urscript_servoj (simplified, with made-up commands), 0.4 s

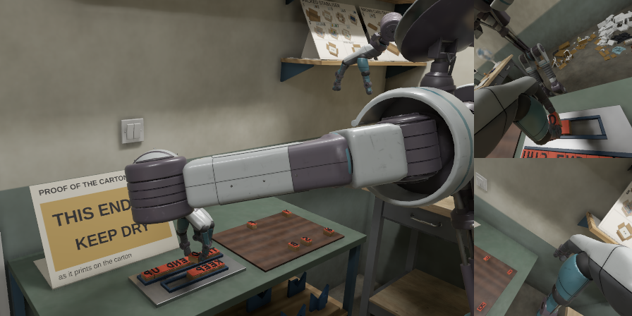R joints 21 116 18 121 100 -63 40, 561 -387 1368, 0 0 -100, 100 0 0, 119, tips 21 -14 152, 30 130 154, 6 130 155. L joints 91 59 -89 96 112 -96 -122, 556 338 916, 1 -2 -100, 93 38 0, 16, tips 21 -31 153, 23 -81 154, 9 -55 79. Torso joints 513. Base. Camera -314 978 1500, 72 -65 -26, -66 -75 4
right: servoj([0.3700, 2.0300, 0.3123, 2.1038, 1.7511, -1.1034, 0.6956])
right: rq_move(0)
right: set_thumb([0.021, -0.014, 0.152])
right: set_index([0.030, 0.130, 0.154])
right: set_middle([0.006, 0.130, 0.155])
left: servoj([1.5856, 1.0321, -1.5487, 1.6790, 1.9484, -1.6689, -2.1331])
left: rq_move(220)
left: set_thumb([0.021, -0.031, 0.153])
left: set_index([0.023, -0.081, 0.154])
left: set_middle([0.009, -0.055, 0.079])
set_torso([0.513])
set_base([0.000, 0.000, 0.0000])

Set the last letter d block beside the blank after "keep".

right: servoj([0.3708, 2.0276, 0.3111, 2.1035, 1.7514, -1.1037, 0.6944])
left: servoj([1.5961, 0.9851, -1.6071, 1.6372, 1.8001, -1.7970, -2.4387])
left: rq_move(253)
left: set_thumb([0.022, -0.042, 0.151])
left: set_index([0.024, -0.072, 0.152])
set_base([0.000, 0.000, 0.0004])
